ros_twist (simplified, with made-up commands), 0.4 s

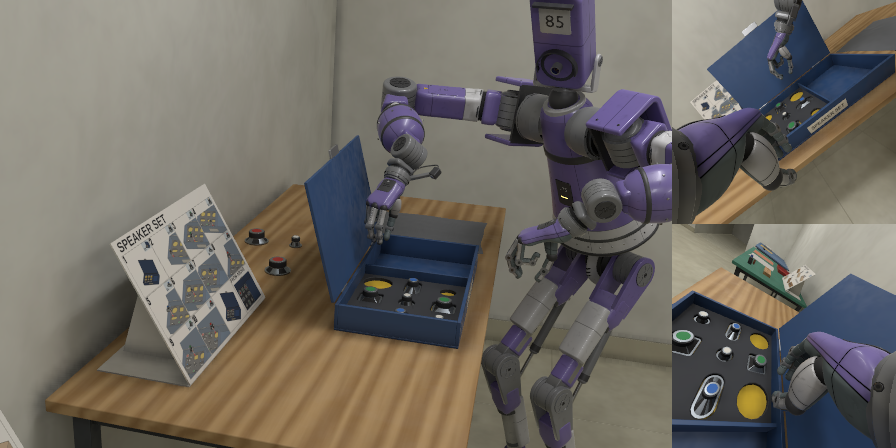R 551 -79 139, 9 3 -99, 90 42 10, 26, tips 16 28 123, 23 70 125, 6 69 124, -10 40 64. L 400 260 147, 6 -7 -100, -64 76 -9, 26, tips 15 -26 124, 24 -67 126, 6 -67 125, -10 -40 66. Base. Camera 1563 1386 771, -49 -81 -32, -86 50 4

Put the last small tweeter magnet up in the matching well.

right_twist: {linear: {x: -0.167, y: -0.171, z: -0.002}, angular: {x: -0.04, y: 0.07, z: 0.29}}
right_gripper: {position: 0.037}
right_thumb: {thumb_x: 0.000, thumb_y: 0.000, thumb_z: 0.000}
right_index: {index_x: -0.001, index_y: 0.002, index_z: -0.003}
right_middle: {middle_x: 0.000, middle_y: 0.000, middle_z: 0.000}
right_ring: {ring_x: 0.000, ring_y: 0.000, ring_z: 0.000}
left_twist: {linear: {x: 0.000, y: 0.000, z: 0.000}, angular: {x: 0.00, y: 0.00, z: 0.00}}
left_gripper: {position: 0.026}
left_thumb: {thumb_x: 0.000, thumb_y: 0.000, thumb_z: 0.000}
left_index: {index_x: 0.000, index_y: 0.000, index_z: 0.000}
left_middle: {middle_x: 0.000, middle_y: 0.000, middle_z: 0.000}
left_ring: {ring_x: 0.000, ring_y: 0.000, ring_z: 0.000}
cmd_vel: {linear: {x: 0.000, y: 0.000}, angular: {z: 0.000}}
